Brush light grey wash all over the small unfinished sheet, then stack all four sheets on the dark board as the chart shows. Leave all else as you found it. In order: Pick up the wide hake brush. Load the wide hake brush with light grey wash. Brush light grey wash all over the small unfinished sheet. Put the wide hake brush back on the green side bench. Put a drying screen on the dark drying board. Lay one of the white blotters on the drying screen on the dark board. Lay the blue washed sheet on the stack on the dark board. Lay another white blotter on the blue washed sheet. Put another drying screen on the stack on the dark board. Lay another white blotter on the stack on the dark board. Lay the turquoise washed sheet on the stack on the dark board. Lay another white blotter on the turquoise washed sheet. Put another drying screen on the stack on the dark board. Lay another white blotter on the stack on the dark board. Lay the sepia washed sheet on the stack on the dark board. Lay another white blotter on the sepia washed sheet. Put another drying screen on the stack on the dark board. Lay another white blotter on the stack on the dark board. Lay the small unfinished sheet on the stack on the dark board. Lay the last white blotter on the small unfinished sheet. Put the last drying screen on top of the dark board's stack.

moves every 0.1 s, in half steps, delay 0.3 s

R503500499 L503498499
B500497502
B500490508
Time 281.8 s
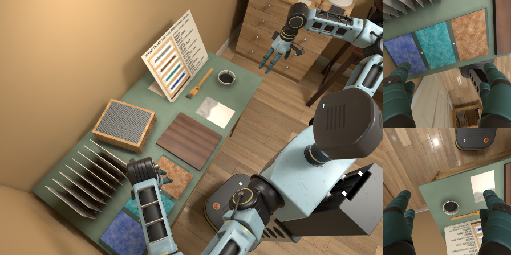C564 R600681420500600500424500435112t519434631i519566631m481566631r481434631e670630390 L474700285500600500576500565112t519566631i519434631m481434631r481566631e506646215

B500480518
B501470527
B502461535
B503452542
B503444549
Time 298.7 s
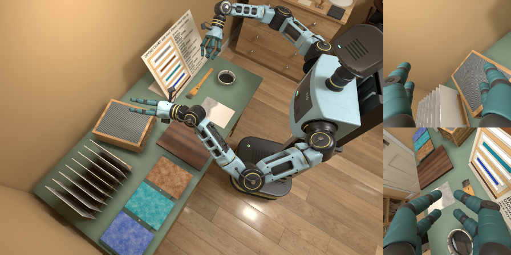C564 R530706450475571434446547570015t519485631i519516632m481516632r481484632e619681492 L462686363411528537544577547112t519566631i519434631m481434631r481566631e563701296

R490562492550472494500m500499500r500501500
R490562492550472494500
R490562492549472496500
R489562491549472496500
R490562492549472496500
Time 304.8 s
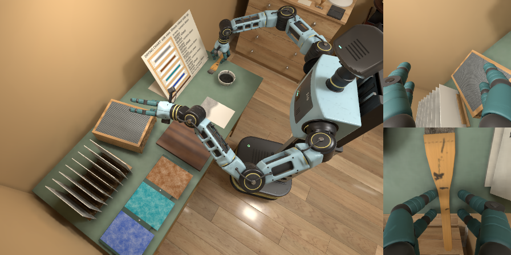C564 R556756497500600500416500554033t519476631i519525631m481525631r481474631e631684498 L462687363411528537544577547112t519566631i519434631m481434631r481566631e563701296

R538490554502494501500t500499500i500498500m500501500r500501500
R548492567500494500500t500503499r500503499
R545502564500494500500t500504499
R534514548
R520520530t500502500
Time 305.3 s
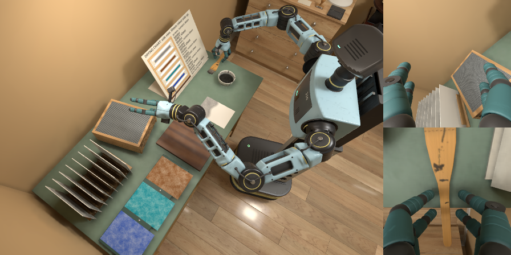C564 R559755502500600501415500552036t519473632i519524631m481523631r481474632e635684499 L462687363411528537544577547112t519566631i519434631m481434631r481566631e563701296

R510514513500498500500
hold
hold
hold
hold
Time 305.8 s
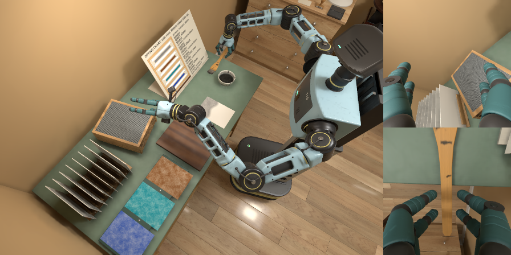C564 R564757510500600500413500550031t519477631i519524631m481523631r481476631e638684500 L462687363411528537544577547112t519566631i519434631m481434631r481566631e563701296

Rt500506500i500494500m500496500r500505500
hold
Rt500506500i500494500m500496500r500505500
Rt500506500i500494500m500496500r500505500
Rt500506500i500494500m500496500r500505500
Rt500501500i500497500m500496500r500505500
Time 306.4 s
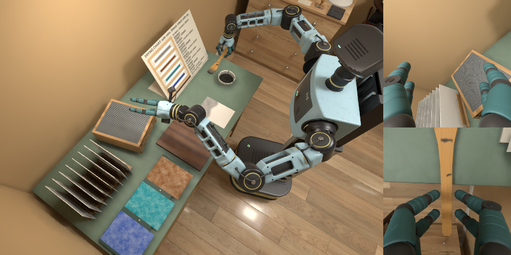C564 R564757510500600500413500550019t519483631i519518631m481520631r481481631e639684500 L462686363411528537544577547112t519566631i519434631m481434631r481566631e563701296

Ri500499499m500496500r500505500
Rt500503499i500496499m500499500r500501500
Rt500513495i500482493m500486495r500515494
Rt500522489i500469483m500472485r500528484
Rt500527485i500461475m500463477r500536476
